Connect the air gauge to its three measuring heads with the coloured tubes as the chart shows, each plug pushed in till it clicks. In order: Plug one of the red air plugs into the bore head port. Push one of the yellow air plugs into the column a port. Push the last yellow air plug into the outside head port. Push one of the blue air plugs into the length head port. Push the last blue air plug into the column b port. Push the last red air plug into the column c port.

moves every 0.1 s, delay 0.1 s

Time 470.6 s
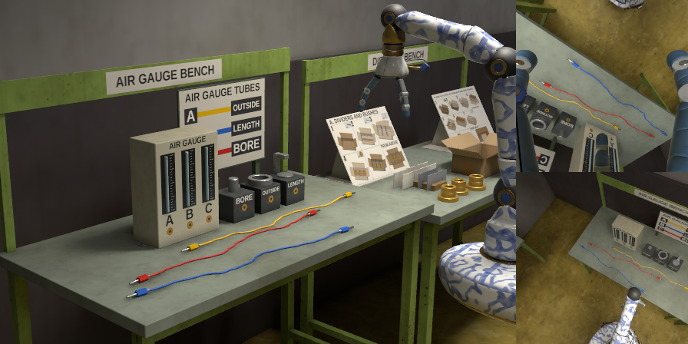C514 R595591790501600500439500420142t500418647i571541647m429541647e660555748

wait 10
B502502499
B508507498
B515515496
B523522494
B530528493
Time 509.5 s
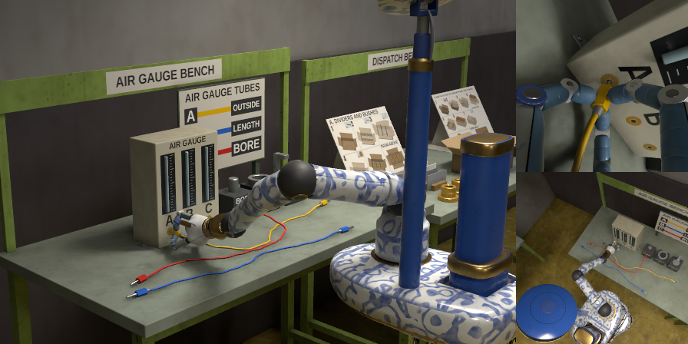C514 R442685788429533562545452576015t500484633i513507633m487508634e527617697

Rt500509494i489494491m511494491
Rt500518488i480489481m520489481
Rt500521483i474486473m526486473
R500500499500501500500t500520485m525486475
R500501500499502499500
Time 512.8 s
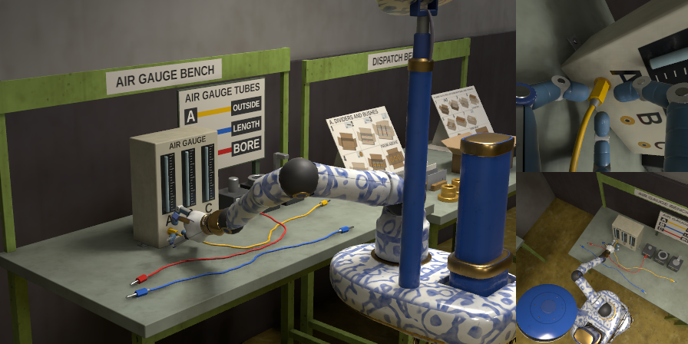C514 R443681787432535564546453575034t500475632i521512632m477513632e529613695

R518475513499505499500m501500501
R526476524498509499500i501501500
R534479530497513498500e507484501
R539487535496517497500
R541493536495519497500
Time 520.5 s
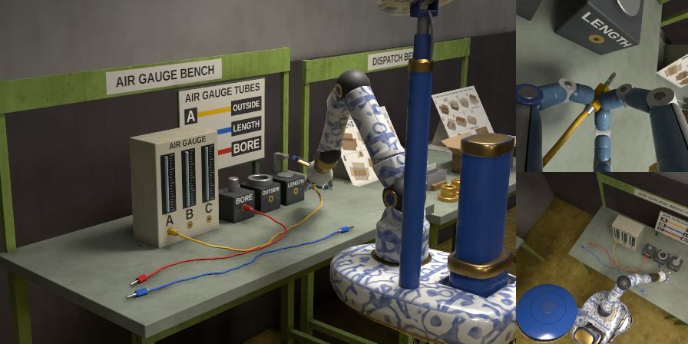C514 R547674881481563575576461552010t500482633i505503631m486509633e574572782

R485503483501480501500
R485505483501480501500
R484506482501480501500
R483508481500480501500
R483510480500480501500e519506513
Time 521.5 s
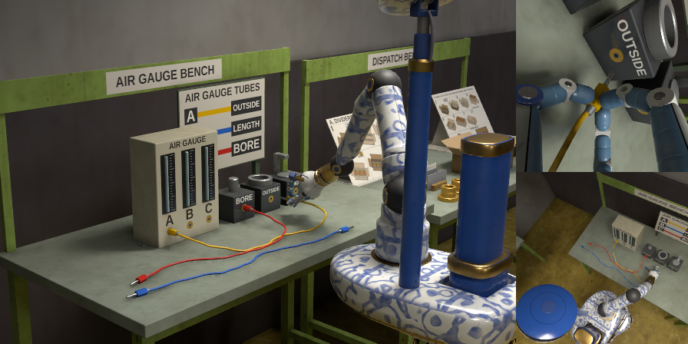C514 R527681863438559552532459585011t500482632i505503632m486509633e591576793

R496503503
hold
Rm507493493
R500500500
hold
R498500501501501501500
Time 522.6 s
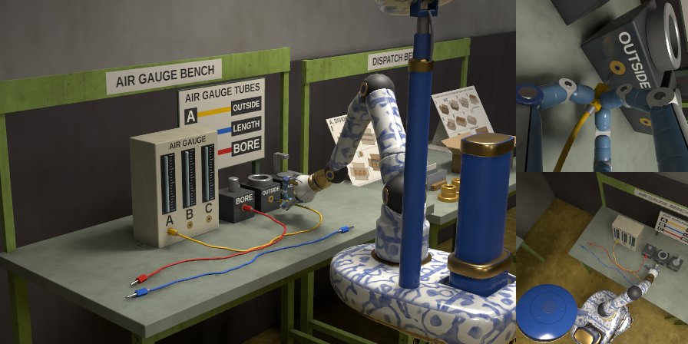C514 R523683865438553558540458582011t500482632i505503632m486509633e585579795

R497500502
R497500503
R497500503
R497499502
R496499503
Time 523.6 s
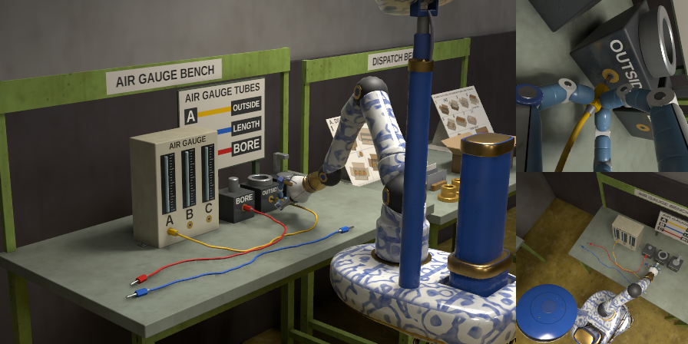C514 R519683869439551560542457580011t500482632i505503632m486509633e583581796

R497499502
hold
R499499501t500506496i498499499m508493493
R499499501500500501500t500507496i497499499m509492492
hold
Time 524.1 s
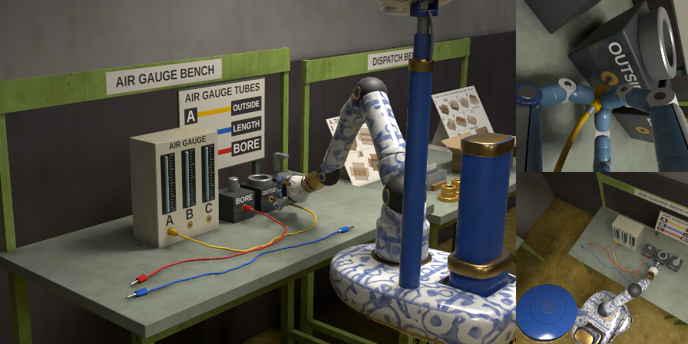C514 R519683869439551560542457580011t500482632i505503632m486509633e583581796

hold
Rt500509494i494497496m512490489
Rt500515489i486492488m520486481
R498500501t500521483i479488478m526483471
R497500502
R495499505i479488480
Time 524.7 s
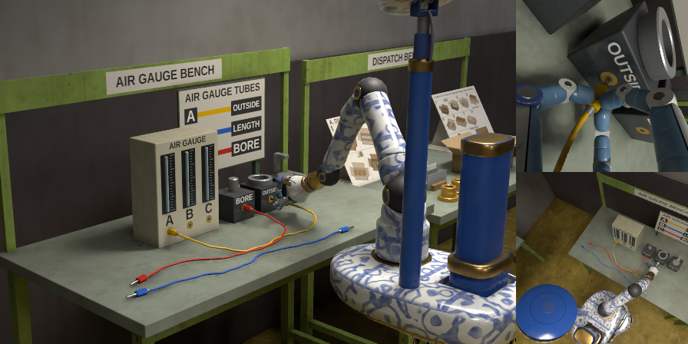C514 R518683869439551560543457580010t500482632i504502630m485508632e583581796

R492499507t500522482i481490483m527483470
R490499508i483491486
R490499508i484492488m528484470
R489499509
R487499510t500523479i487493492
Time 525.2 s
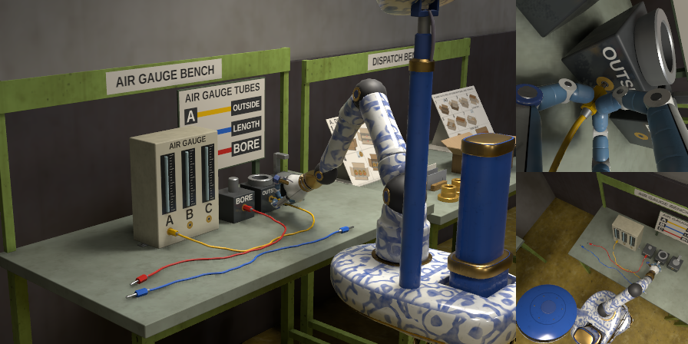C514 R516683872439552560542457580008t500482634i500500626m484507633e582583797

R488499509t500522482i483490484m529486474
R489499508i485491487
hold
Ri490493496m529486472
Ri492494499m529485471
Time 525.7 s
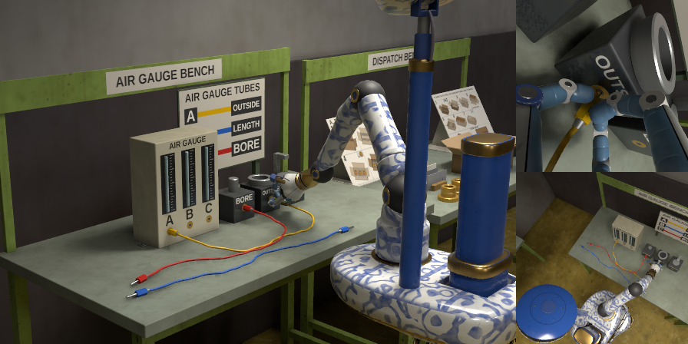C514 R514683874439553559542458580011t500482634i495498618m484507634e581583798

Ri493495501
Rt500517487i495496501m523488480
R497501501503500503500t500506496i498498500m509495494
R499502499505499505500t500499500i499500500m499500500
R502505496507499507500t500499500i501500500m499501500
R506508494508498508500t500498500i501501501m498501500
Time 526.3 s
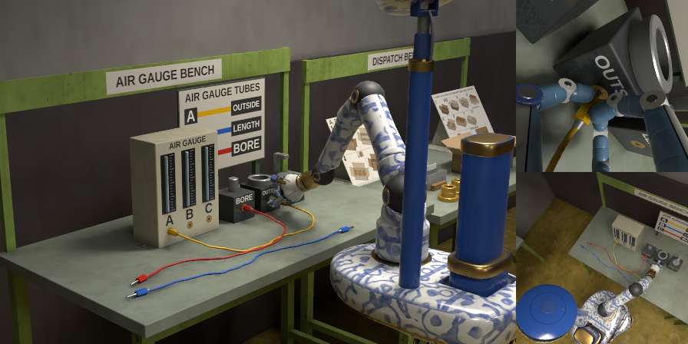C514 R514683874436546562543456578011t500482634i496500619m483508634e581585799

R509509493508498508500t500496500i501500500m498501500
R509509493507499507500t500495499i505502501m495502499
R506508495504499505500i514506505m494504498
Rt500499499i517508506m496503498
Ri518508508m500501500
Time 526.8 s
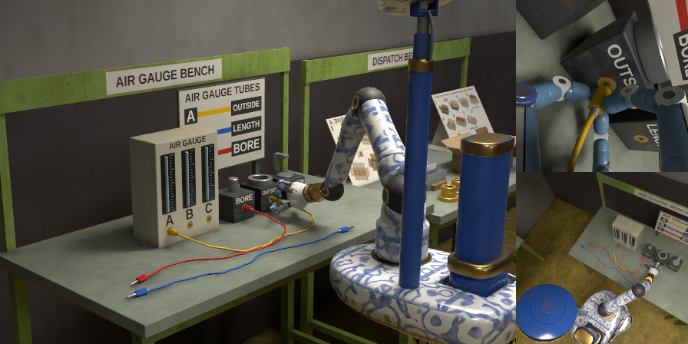C514 R517685871431534564546453575026t500476633i512507627m478512633e583590803

Rt500501500i510505506m503499500
Rt500501500i502501503
hold
Ri497499500
R501500500
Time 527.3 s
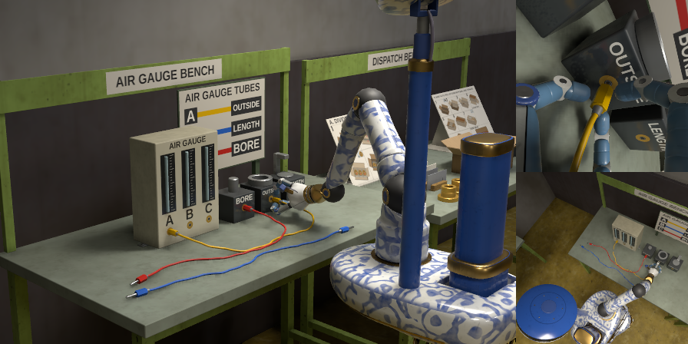C514 R517685871431534564546453575029t500478633i520511633m480511633e583590804

hold
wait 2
Rt500504500i496497500m505498500
R500500500500499500500
Rt500504500i496497500m505498500
R500500500500499500500t500504500i496497500m505497500
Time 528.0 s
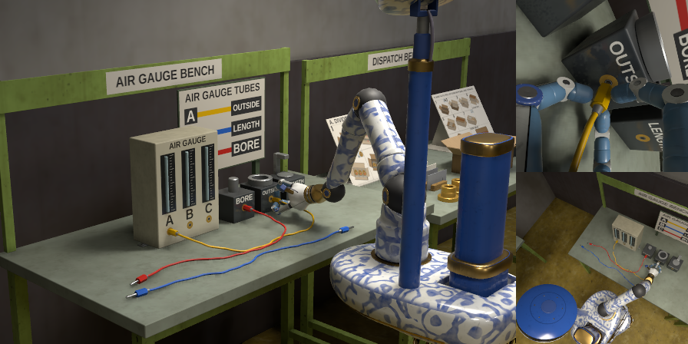C514 R517685871430534563545453576020t500482633i516509633m485509633e584590804

R500499500500499500500t500504500i496498500m504497500
Rt500504500i495498500m504497500
Rt500499500i495498500m500500499
Rt500500499i499500499m502499498
R499500501t500508494i489494491m512493490
Rt500515490i483490484m520488484
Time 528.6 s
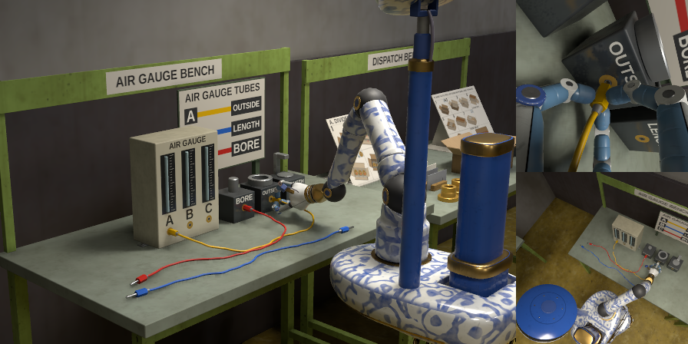C514 R517685871429534562545453576015t500483633i512507633m486508633e584590804

R499500500500501499500t500515490i481489483m521488483
R498501501500502499500m520489484
R495501503499502500500t500516489i479488481m522488481
R492501506499502500500t500518487i477487478m524487478
R489501509t500519486i475486476m526486476
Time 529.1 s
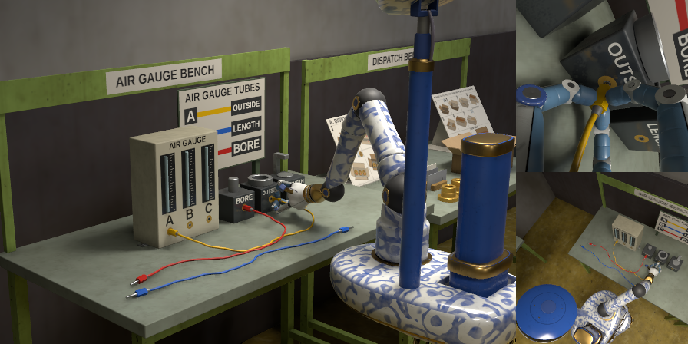C514 R517685871431534564547453575012t500485631i512506631m488506632e583590804

R487501511
R489501509t500519486m526486476
R493501506m526486475
hold
hold
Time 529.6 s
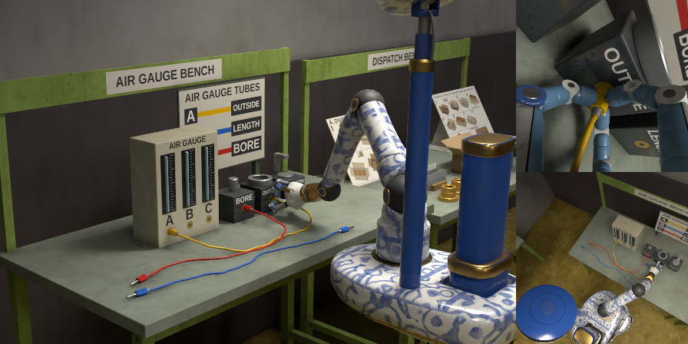C514 R515685873431534565547453575012t500486631i512506631m488506631e582591804

R496500503
R499500500
R500501499
R501501499
hold
R500500499
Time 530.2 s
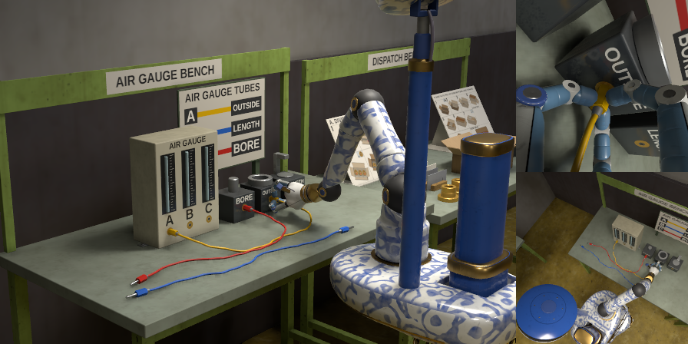C514 R515685873431533565547453575012t500486631i512507632m488507632e582591804

Ri475485475
hold
Rt500515490i479488482m521488482
Rt500505497i492495495m508495495
R500500500t500499500i500500501m501500500
R500501499t500499500i501501500m499500500
R501500499t500498499i502501499m499500499
R502499498t500498499i502501499m499500499
R503498498t500494500i505503500m495503499
R504497497t500490500i509505500m490505499
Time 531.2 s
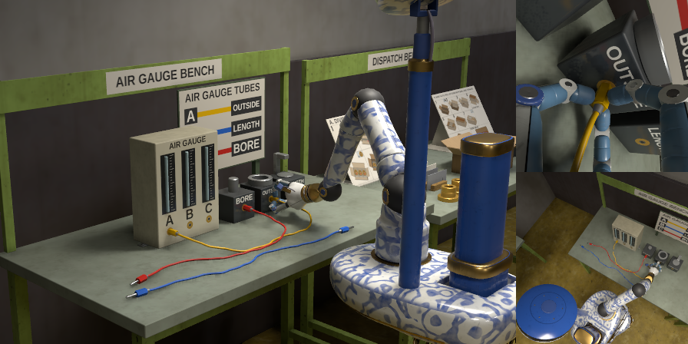C514 R516685872432534564547453575019t500482632i514508632m485509633e582590803

R505494495t500493501i508504501m491505500
R506490494i505503501m495503501
R507485492
R508478491500503500500
R509472488499506499500
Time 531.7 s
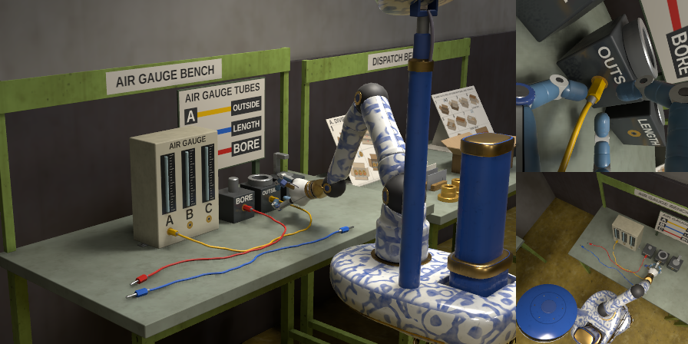C514 R519678869433534566548453574035t500474633i522513633m477513633e585583799

R510474484498511498500
R512481482496516498500
R513489481496519498500
R513495481496519498500
R512498482496519498500
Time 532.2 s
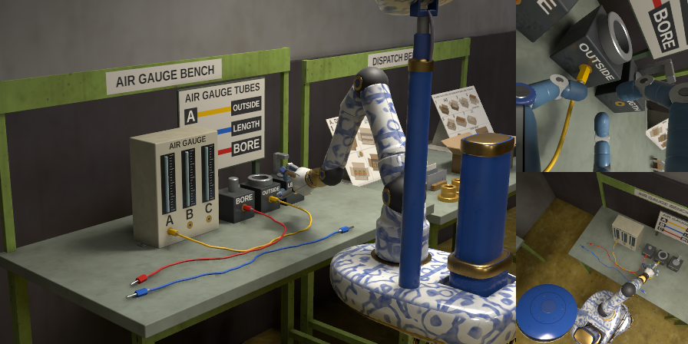C514 R526670860453540579565455562035t500475633i522513633m477513633e580571783

R513499482495519498500
R513500482495520498500
R513501481495520499500
R513501481495519499500
R514500481495519499500
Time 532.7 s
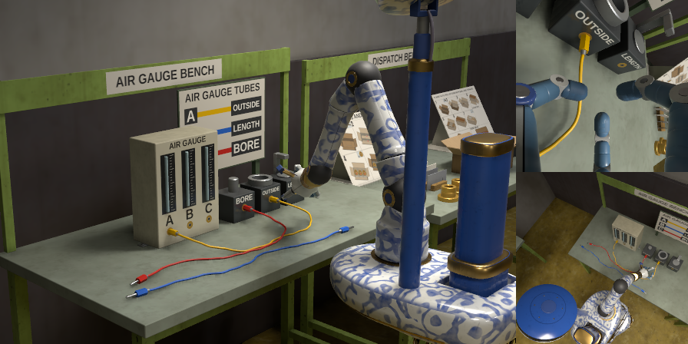C514 R534669851482548586581457541035t500475633i522513633m477513633e573566773

R514500480495520499500
R514501480495520499500
R514501480495519500500
R514501480495519500500
R515502480495519501500
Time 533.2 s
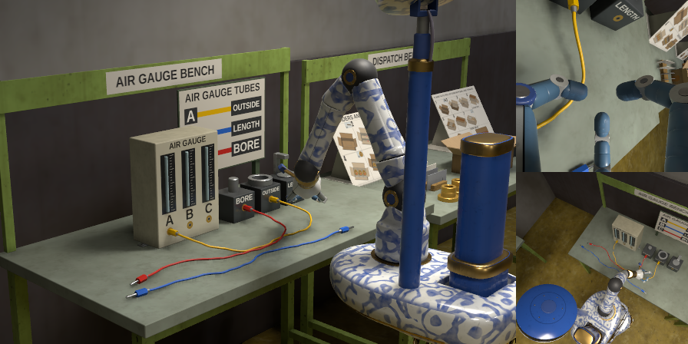C514 R542670840511555583590460515035t500475633i522513633m477513633e570564766

R515504480494520501500
R515505480494520501500
R515507480495519501500
R515509480495519501500
R515511480495519502500
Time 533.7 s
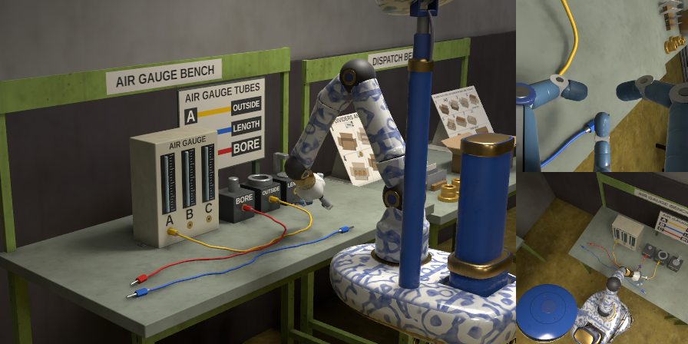C514 R551673829535562570592462488035t500475633i522513633m477513633e568564765

R515512480495519502500
R516514480496519502500
R515516481496518502500
R514516483496515502500
R511515487497511502500
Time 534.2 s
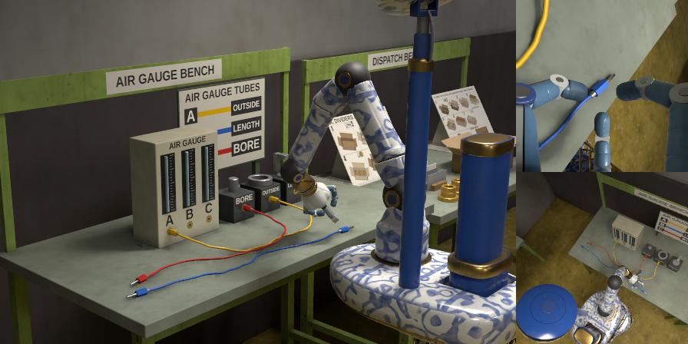C514 R560680819552568552585464462035t500475633i522513633m477513633e566567768

R507513491499507501500
R504507495
R501503498499501500500
R500500500
hold
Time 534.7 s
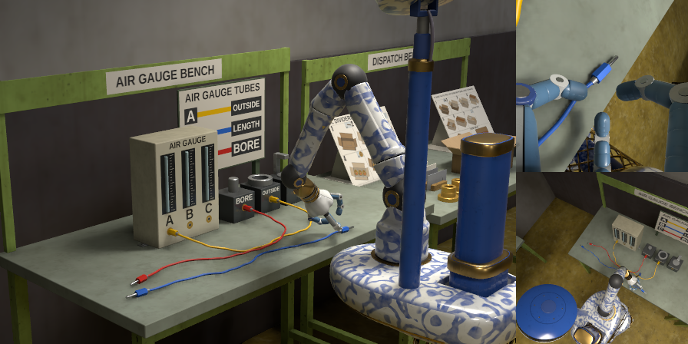C514 R562684816554569547583464457035t500475633i522513633m477513633e564568769

R501500501
R506502505
R511506511
R516512517
R518516518
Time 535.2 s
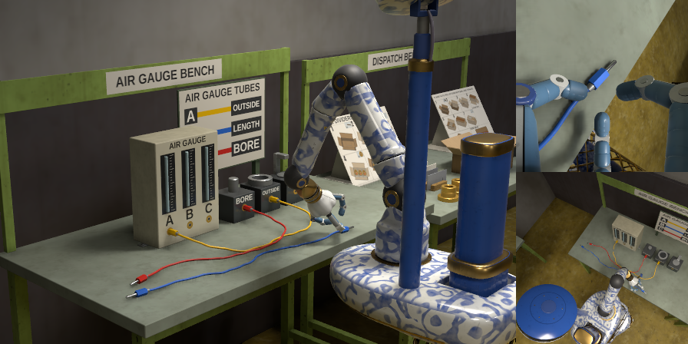C514 R566686820554569547583464457035t500475633i522513633m477513633e564570772

R513516513
R507512506
R502507501
R500504500
hold
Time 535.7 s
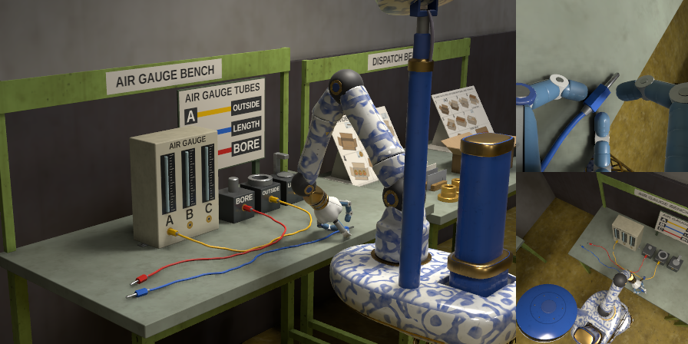C514 R570692824554569547583464457035t500475632i522513633m477513633e563573776

hold
Rt500503501i497498500m503498500
R500502500t500505501i496497500m505497500
R501503500t500505500i495497500
Rt500504500i495497500m505497500
R502503499t500504500i495498500m505497500
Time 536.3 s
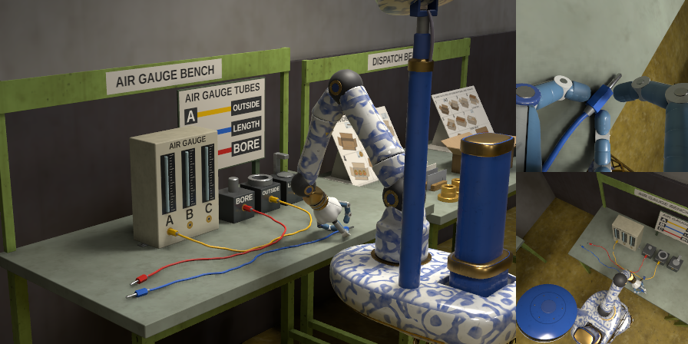C514 R569692824554570548583465457026t500479633i518510633m482511633e563573776

Ri495498500m504497500
Rt500504500i495497500m505496500
Rt500504500i495497500m505496500
Rt500500499i495497499m500499499
Ri495497500
